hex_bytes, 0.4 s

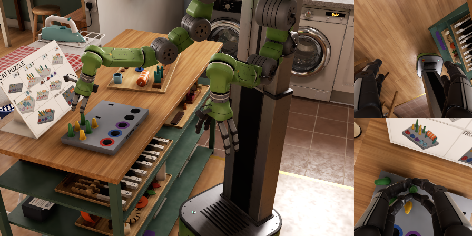R -409 911 1540, -34 94 2, 2 -1 100, 0, tips 18 -7 147, 18 6 147, -18 7 146, -18 -7 146. L 134 790 1148, 0 100 0, -59 0 81, 126, tips 18 74 147, 18 -74 147, -18 -74 147, -18 74 147. Base. Camera 1016, 0 53 85, 100 -1 0

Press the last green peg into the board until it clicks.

90189F6647D2811886BFE80073980B8008E88098008CB81280074080E80E80D8028047F9800000800800800800800800800800800800800800800800800
